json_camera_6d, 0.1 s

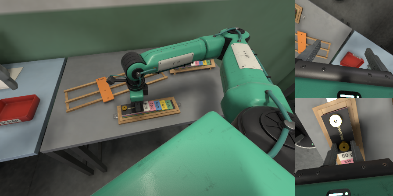R -43 31 578, 0 64 77, -11 -76 64, 33. L -354 -7 268, 0 64 77, -83 43 -36, 110. Base. Camera 522, 0 -64 -77
{"right": {"position": [-0.043, 0.031, 0.578], "rotation": [-0.994, 0.088, -0.069, -0.112, -0.761, 0.640], "gripper": 0.033}, "left": {"position": [-0.354, -0.007, 0.268], "rotation": [0.559, 0.640, -0.528, -0.829, 0.429, -0.358], "gripper": 0.110}, "base": [0.000, 0.000, 0.000]}

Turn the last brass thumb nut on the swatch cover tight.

{"right": {"position": [-0.043, 0.031, 0.578], "rotation": [-0.834, 0.422, -0.355, -0.551, -0.639, 0.536], "gripper": 0.033}, "left": {"position": [-0.354, -0.007, 0.268], "rotation": [0.559, 0.640, -0.528, -0.829, 0.429, -0.359], "gripper": 0.110}, "base": [0.000, 0.000, 0.000]}
